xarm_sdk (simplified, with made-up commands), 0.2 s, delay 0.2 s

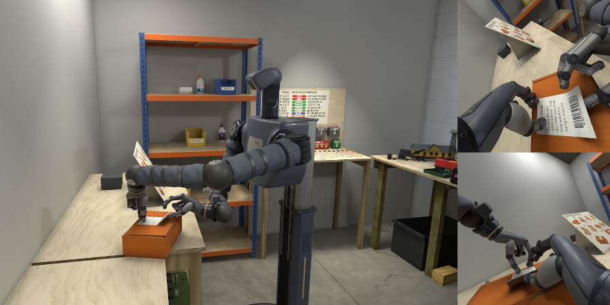R 486 -15 122, 96 -1 -26, 15 -80 58, 31, tips 13 19 126, 23 65 125, 7 65 125, -10 40 66, -21 39 60. L 580 -47 96, -1 0 -100, 13 99 0, 31, tips 21 -23 125, 25 -71 126, 6 -68 126, -10 -40 66, -22 -39 59. Base. Camera 776 1233 607, -39 -90 -20, -92 40 1
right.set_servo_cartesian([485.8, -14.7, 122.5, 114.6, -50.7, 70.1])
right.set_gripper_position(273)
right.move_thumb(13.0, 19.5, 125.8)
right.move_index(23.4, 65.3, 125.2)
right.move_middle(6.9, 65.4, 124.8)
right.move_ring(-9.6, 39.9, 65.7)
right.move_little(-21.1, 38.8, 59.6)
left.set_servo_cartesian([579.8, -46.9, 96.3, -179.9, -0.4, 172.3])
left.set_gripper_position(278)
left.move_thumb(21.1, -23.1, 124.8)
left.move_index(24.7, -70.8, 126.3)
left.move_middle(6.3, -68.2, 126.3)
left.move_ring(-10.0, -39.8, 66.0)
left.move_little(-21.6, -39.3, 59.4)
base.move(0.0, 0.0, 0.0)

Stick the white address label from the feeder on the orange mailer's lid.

right.set_servo_cartesian([481.0, -12.9, 128.9, 114.4, -51.2, 70.7])
right.set_gripper_position(188)
right.move_thumb(17.4, 29.0, 124.2)
right.move_index(23.4, 65.5, 125.2)
right.move_middle(6.8, 65.4, 124.9)
right.move_ring(-9.7, 39.9, 65.2)
right.move_little(-20.8, 38.8, 59.6)
left.set_servo_cartesian([581.3, -45.5, 86.5, -179.9, -0.2, 172.1])
left.set_gripper_position(201)
left.move_thumb(10.7, -28.7, 123.8)
left.move_index(23.4, -65.8, 125.6)
left.move_middle(6.8, -66.7, 124.8)
left.move_ring(-10.4, -40.0, 66.0)
left.move_little(-21.2, -39.4, 59.3)
